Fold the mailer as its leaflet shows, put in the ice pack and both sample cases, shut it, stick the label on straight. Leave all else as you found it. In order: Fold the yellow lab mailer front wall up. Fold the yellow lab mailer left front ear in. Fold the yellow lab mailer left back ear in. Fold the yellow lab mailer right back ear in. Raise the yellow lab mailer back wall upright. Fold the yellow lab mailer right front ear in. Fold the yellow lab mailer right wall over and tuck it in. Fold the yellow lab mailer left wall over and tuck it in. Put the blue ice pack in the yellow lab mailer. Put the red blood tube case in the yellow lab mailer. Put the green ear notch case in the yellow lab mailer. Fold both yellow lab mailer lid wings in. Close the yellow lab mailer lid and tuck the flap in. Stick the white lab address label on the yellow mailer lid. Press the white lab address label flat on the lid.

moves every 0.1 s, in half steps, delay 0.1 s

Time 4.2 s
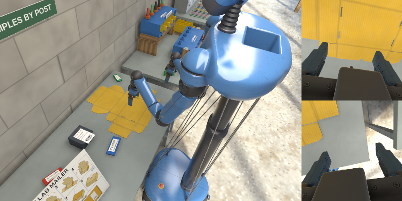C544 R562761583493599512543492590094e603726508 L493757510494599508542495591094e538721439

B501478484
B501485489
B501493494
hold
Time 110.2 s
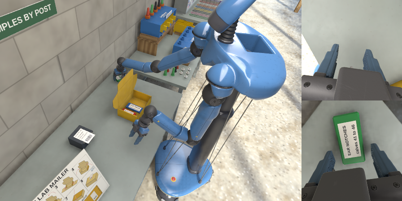C544 R453798615486596524585500553076e531721567 L496764428464591480446498584052e586751430

hold
R500502500
R502500499498500501496
hold
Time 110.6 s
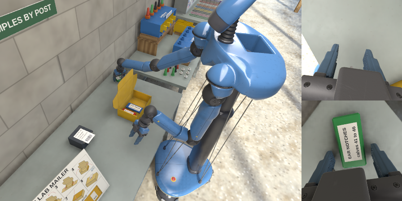C544 R453800616485596524585500553076e530720567 L496764428464591480446498584052e586751430

hold
hold
R500500500502500499496
hold
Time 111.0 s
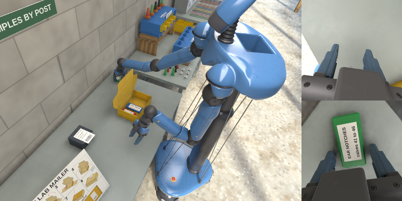C544 R453800615485596523585501553072e530720568 L496764428464591480446498584052e586751430

R500500500500500500496
hold
R500498500500500500496
R500498500
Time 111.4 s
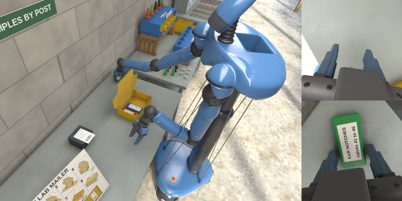C544 R453800616485596523585500553064e530720568 L496764428464591480446498584052e586751430

R500498500500500500496
hold
R500500500500500500496
hold
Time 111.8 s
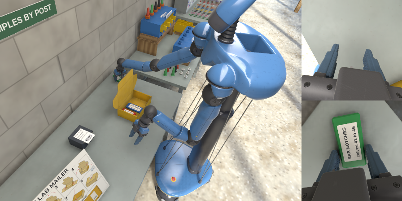C544 R453800616485596524585500553056e530720568 L496764428464591480446498584052e586751430

R500500500500500500496
hold
R502498499500500500496
hold
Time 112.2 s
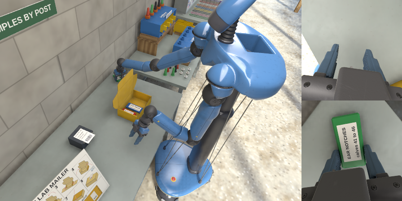C544 R452800616485596524585500553050e529720568 L496764428464591480446498584052e586751430

R500500500
hold
hold
hold
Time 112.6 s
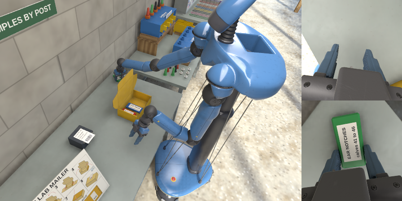C544 R453800616485596523585500553049e530720568 L496764428464591480446498584052e586751430

R500492500
R503482501
R505468502
R513456504
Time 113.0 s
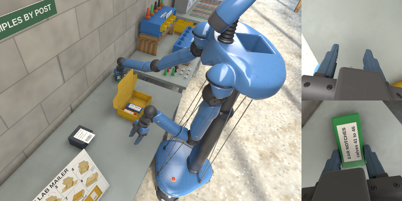C544 R453797616485596523585500553049e530721567 L496764428464591480446498584052e586751430

R533448507504496498500
R556446511507492496500
R583450511507490496500
R599456507509488495500
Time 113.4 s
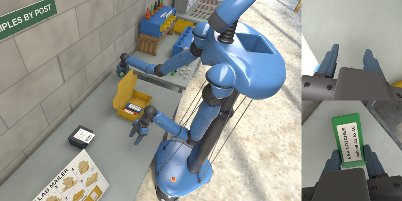C544 R462786618485595526583497556049e539729565 L496764428464591480446498584052e586751430

R607464498508486494500
R611470487508484494500
R609478470506484495500
R604482457504482495500
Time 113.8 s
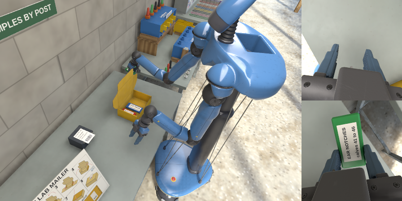C544 R485778616485594530576492565049e557741558 L496764428464591480446498584052e586751430

R598488442504480498500
R593492431504480498500
R582494419502478499500
R570496409500478500500
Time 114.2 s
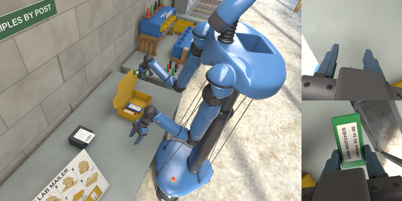C544 R506775603482594530565489575049e577749546 L496764428464591479446498584052e586751430

R557496402498476501500
R546496394498474501500
R534496388496472502500
R520494383495472503500
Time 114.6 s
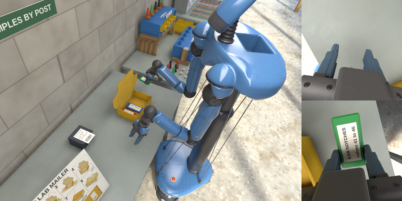C544 R518774581476593526551490586049e596751534 L496764428464591479446498584052e586751430

R506492382496472505500
R494492381494470505500
R483490380494470505500
R475486382495470507500
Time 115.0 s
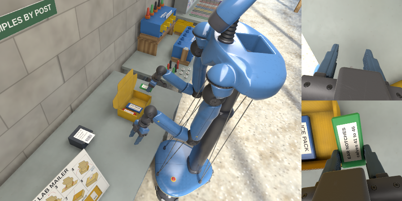C544 R519772556468593517531494595049e610749533 L496764428464591480446498584052e586751430

R466484383495470507500
R460484385493472508500
R461486396495474507500
R465486412497478506500
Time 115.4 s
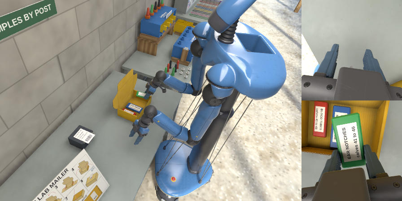C544 R513768531460592506511498599049e608749539 L496764428464591479446498584052e586751430

R474490437496484505500
R483494459496490502500
R492498480498494501500
hold
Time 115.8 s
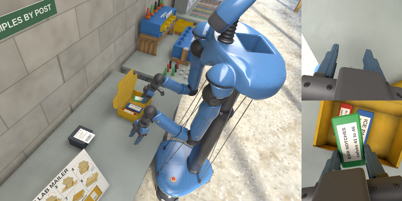C544 R508766519458591500501500600049e601750540 L496764428464591480446498584052e586751430

hold
hold
B498502496
B492508484
B484515468
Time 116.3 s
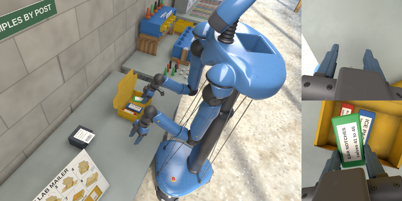C544 R508767519458591500500500600049e601750540 L496764428464591480447498585052e586751430

B476523453
B470528442
B468532436
R502496496501500502500 B468532434
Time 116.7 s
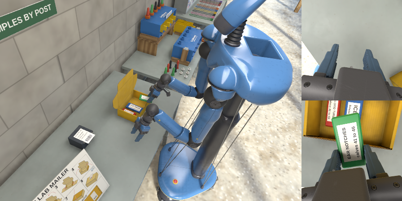C544 R523767523458591505514500599049e617750531 L499764435462591484458498591052e588751424

B470530439
B474525447
B481519460
B489511475
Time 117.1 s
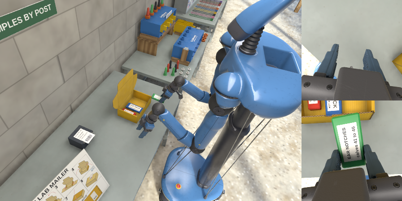C544 R545766524459590514532500595049e639750515 L505763442459591492476497597052e591751416

hold
hold
hold
hold
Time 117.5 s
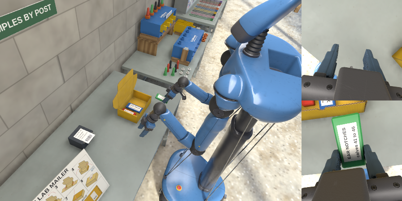C544 R550766524460590515536500593049e644750511 L507764444459591494480497598052e591751414

hold
hold
hold
hold
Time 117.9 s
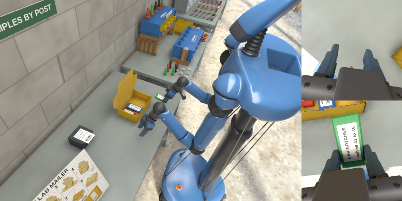C544 R549766525460590515536500593049e643750512 L506764444459591494480498598052e590751414

hold
hold
R489502504
R475504510500502497500
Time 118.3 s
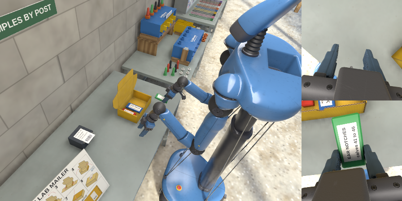C544 R549767525460591515536500593049e644750511 L506764444459591494480498598052e591751414

R452508519498502496500
R430514529497502495500
R412516537497504492500
R402518542495504490500
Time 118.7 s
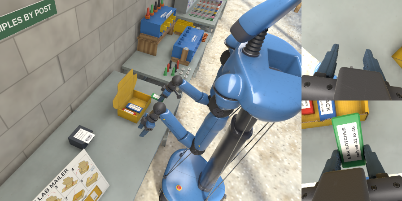C544 R539769528463592515537500593049e632751512 L507764444459591494480498598052e591751414

R398518543495504490500
R401518543497504492500
R410516538498502493500
R424514532497502495500
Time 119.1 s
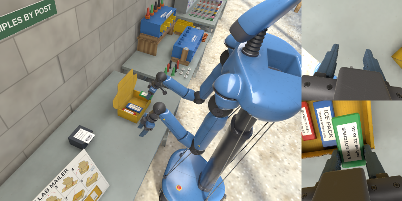C544 R517773538471595512540500592049e607747517 L506764444459591494480498598052e591751414

R446508522498502496500
R467504513
R485502505
hold
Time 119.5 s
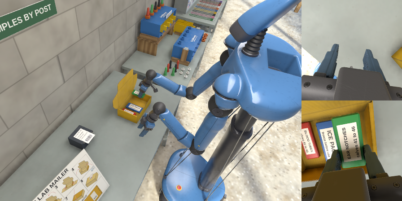C544 R504775543475596512541500591049e594741520 L506764444459591494480498598052e591751414

R500498500
hold
R500500500
R500506500
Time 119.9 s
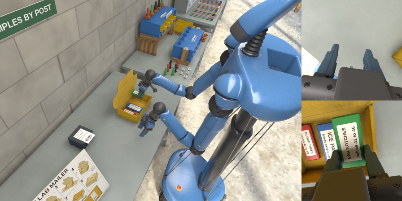C544 R504776543475596512541500591049e594741520 L506764444459591494480498598052e591751414

R500514500
R500526500498502499500
R497538500
R497550500
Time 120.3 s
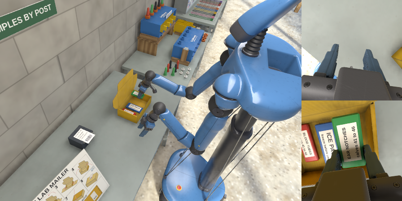C544 R504779543475596511541500591049e594741520 L506764444459591494480498598052e591751414

R499560502
R500560500
R501554498
R501542498
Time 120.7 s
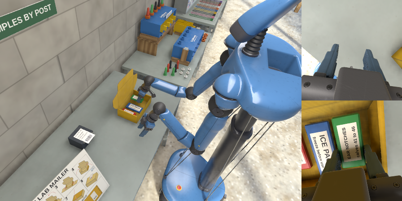C544 R503791543476596511542500591049e595742520 L506764444459591494480498598052e591751414

R500528500
R500516500
R500508500500500500510
R500504500500500500508
